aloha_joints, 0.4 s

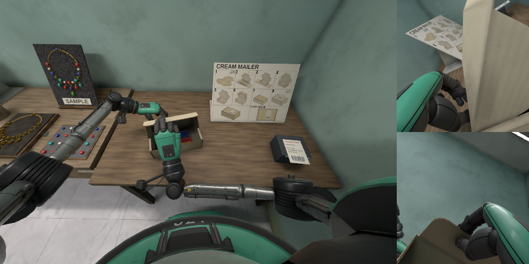R joints 29 16 -82 99 -95 -77 102, 428 81 219, 99 12 -11, 11 1 99, 0, tips 15 41 123, 24 52 126, 6 53 125, -10 43 56, -22 42 51. L joints 51 26 -44 54 100 -67 -77, 572 118 65, 1 -30 -95, -22 93 -30, 12, tips 15 -33 124, 23 -60 125, 6 -61 126, -10 -40 66, -21 -39 60. Torso joints 303. Base. Head -7 49. Camera 106 -9 570, 60 -8 -79, -12 -99 1
[0.887, 0.459, -0.762, 0.935, 1.752, -1.177, -1.345, 0.13, 0.015, -0.033, 0.124, 0.023, -0.060, 0.125, 0.006, -0.061, 0.126, -0.010, -0.040, 0.066, -0.021, -0.039, 0.060, 0.502, 0.287, -1.432, 1.724, -1.664, -1.350, 1.784, 0.00, 0.015, 0.041, 0.123, 0.024, 0.052, 0.126, 0.006, 0.053, 0.125, -0.010, 0.043, 0.056, -0.022, 0.042, 0.051, 0.303, 0.000, 0.000, 0.000, -0.117, 0.850]

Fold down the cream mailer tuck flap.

[0.890, 0.455, -0.762, 0.924, 1.753, -1.179, -1.351, 0.13, 0.015, -0.033, 0.124, 0.024, -0.060, 0.125, 0.006, -0.061, 0.126, -0.010, -0.040, 0.065, -0.021, -0.039, 0.059, 0.506, 0.266, -1.473, 1.576, -1.766, -1.414, 1.926, 0.00, 0.020, 0.077, 0.102, 0.018, 0.031, 0.116, 0.005, 0.035, 0.114, -0.010, 0.043, 0.056, -0.022, 0.042, 0.050, 0.303, 0.000, 0.000, 0.000, -0.118, 0.849]
